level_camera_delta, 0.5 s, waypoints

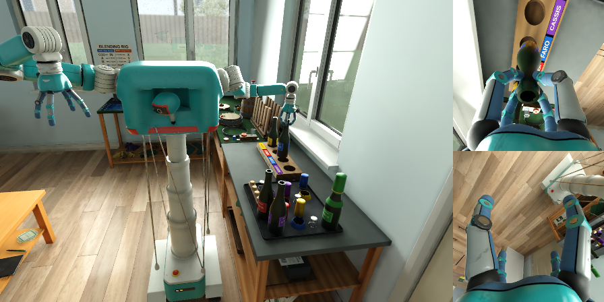R -510 245 744, 0 100 0, 99 0 14, 126, tips 0 -73 123, 72 0 123, 0 72 123, -72 0 123. L 378 499 1421, -1 100 1, -41 0 -91, 23, tips 0 18 122, 19 0 123, 0 -18 122, -18 0 123. Base. Camera 793, 1 44 90, 100 -2 0

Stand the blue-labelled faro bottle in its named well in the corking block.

R500500500t500500500i500500500m500500500r500500500 L507522490500501500485t500476485i466500476m500534476r534500476 B500500500
